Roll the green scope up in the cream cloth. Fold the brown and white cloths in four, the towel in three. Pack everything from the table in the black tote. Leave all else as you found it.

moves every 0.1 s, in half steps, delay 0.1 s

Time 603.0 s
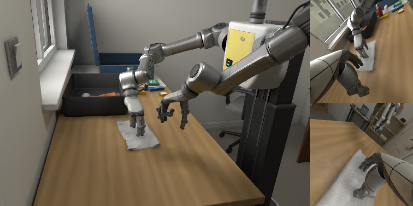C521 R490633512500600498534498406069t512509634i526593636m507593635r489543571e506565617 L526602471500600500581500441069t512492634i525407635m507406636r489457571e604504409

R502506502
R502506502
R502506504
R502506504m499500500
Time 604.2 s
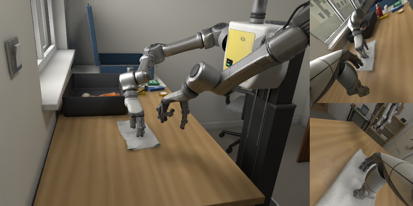C521 R490634512500600498534499406064t512511634i525591636m507590635r489543570e506565617 L526602471500600500581500441069t512492634i525407635m507406636r489457571e604504409

R504506498t502528495i499485498m500486497r500500497
Rt500514497i500488498m500490498r500500497
R502504500t498502500i500494499m500496500
R502502500t497489503i501502501m500504502r500500501
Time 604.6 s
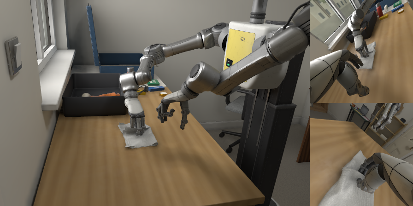C521 R491634511500600498534498406020t517540630i525576634m507574632r489543566e507566616 L526603471500600500581500441069t512492634i525407635m507406636r489457571e604504409

R502502500t497483504i501505502m500507503r500500505
R502502498t497482503i501508502m500508502r500500505
Ri500504501m500503501
R504506500t498489501i500503500m500501500
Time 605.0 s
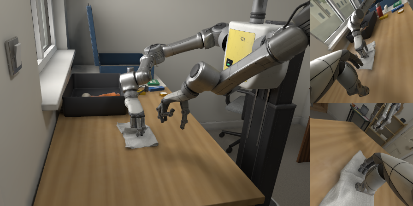C521 R491634511500600498534498406040t514525633i526581635m507581635r489543571e506566616 L526602471500600500581500441069t512492634i525407635m507406636r489457571e604504409

R502506500t499494501i500499500m500498500
R502506500t499495501i500499500m500498500 L502498504500502500500
R502508500t500501500i500497500m500497500
Rt500505500 L500498502500500500500
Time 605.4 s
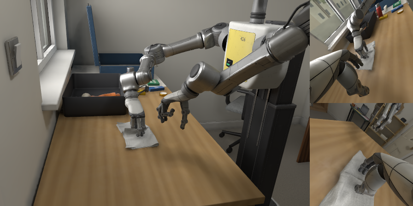C521 R491634510500600499534499406042t514521634i525580635m507580635r489543571e506566615 L527602471500600500580500440069t512492634i525407635m507406636r489457571e603504409

R502506500t501517497i499493499m500494498r500501498
Rt502527493i499488497m500489496r500500497
R504506498t502527492i499487497m500488496r500500497 L502500502
R504506500t501517494i499489498m500490498r500500497
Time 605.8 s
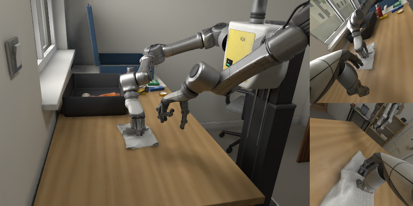C521 R491634510500600499534499406013t517542630i525570633m507570632r489544569e506566614 L526602471500600500580500440069t512492634i525407635m507406636r489457571e603504409

R504504500t499509497i499492499m499493499r500500497
Rt499506499i500493499r500500497
R502506500t499508498i500493499m500494499r500501497
R502506500t499506499r500501497
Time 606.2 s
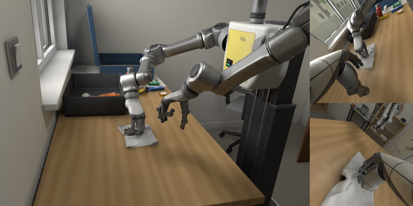C521 R491635509500600498534498406000t519548629i525565633m506564632r489544565e507566614 L527602471500600500580500440069t512492634i525407635m507406636r489457571e604504409

R504508500t499508497i499492498m500493498r500501497
R504508498t499506499i499494499m500494499
Rt500510497i499492498m499493498r500501498
R504508498t500511496i499492498m499492497
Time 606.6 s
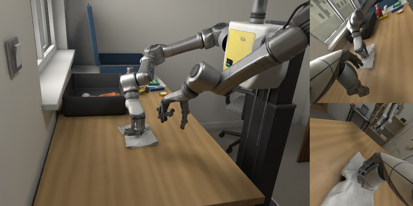C521 R492634508500600498534498406000t518547630i524563634m507563633r489545561e507566614 L526602471500600500580500440069t512492634i525407635m507406636r489457571e603504409

Rt501515494i499490497m499490496r500501499
R504508498t501515494
R504508498t501516493i499490496
R504508498t501517493i499489496m500490495
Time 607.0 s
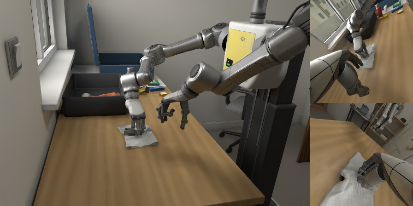C521 R492634508500600498534498406000t518547631i525562634m506561634r489546560e507566613 L526603471500600500580500440069t512492634i525407635m507406636r489457571e603504409

R504506498t501517493
R504508498t501517492i498489496
R504508498t501518492m500489495
Rt501518492
